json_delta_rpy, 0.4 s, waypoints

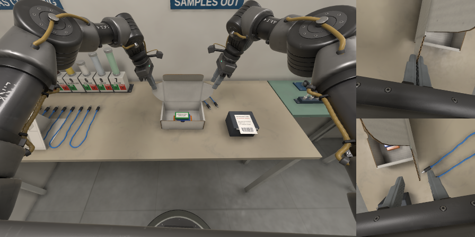R 697 -151 198, 0 29 -96, 100 1 0, 45. L 696 142 171, 0 -29 -96, -100 -1 0, 2. Base. Head 2 49. Camera 129 3 593, 65 2 -76, 4 -100 0

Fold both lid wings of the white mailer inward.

{"right": {"position": {"x": -0.3, "y": 8.0, "z": -26.0}, "rotation": {"roll": -0.1, "pitch": 0.0, "yaw": -0.1}, "grip": 0.40}, "left": {"position": {"x": -0.3, "y": 0.5, "z": 0.0}, "rotation": {"roll": 0.2, "pitch": -0.2, "yaw": 0.3}, "grip": 0.00}, "base": {"forward": 0.2, "left": 0.0, "turn_left": 0.1}}
